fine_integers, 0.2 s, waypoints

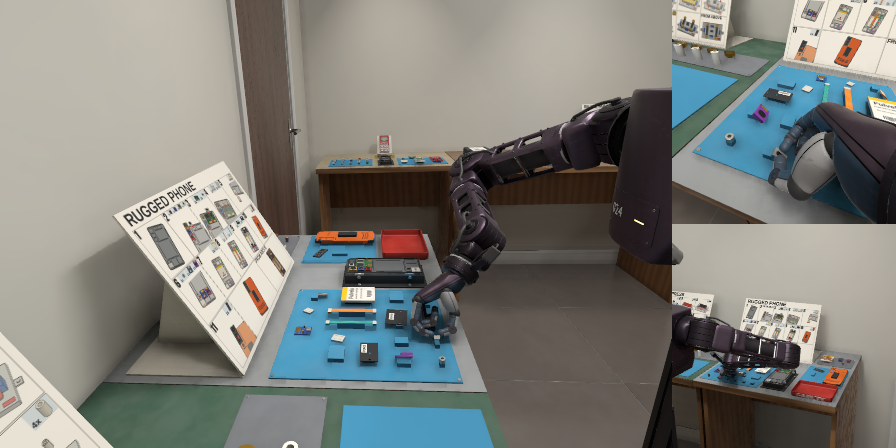R 388 21 6, -6 58 -82, 100 8 -2, 1, tips 15 28 91, 16 46 92, 5 36 59, -8 34 52, -17 33 47. Base. Camera 432 606 411, 18 -93 -32, -98 -18 -4
38774,2100,570,-17831,-19233,-5511,65,1454,2798,9050,1554,4629,9218,510,3618,5902,-821,3379,5240,-1742,3276,4727,0,0,0

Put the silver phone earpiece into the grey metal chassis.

38781,2125,613,-17984,-19228,-5459,0,1520,3164,8904,1672,4294,9077,506,3615,5867,-829,3387,5212,-1746,3375,4678,16,-7,-2
